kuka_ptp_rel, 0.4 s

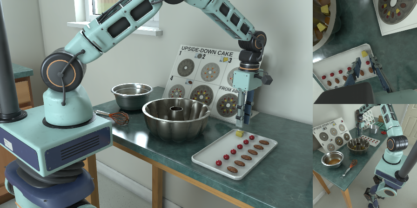R joints 42 47 18 78 -16 57 -104, 540 -299 71, 0 -1 -100, 100 -9 0, 32. Torso joints 380. Base. Camera -386 -697 473, 71 62 -34, 66 -75 0

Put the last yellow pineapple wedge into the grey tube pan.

PTP_REL {A1 -0.74, A2 2.93, A3 -0.60, A4 0.38, A5 -0.89, A6 -3.22, A7 0.38}
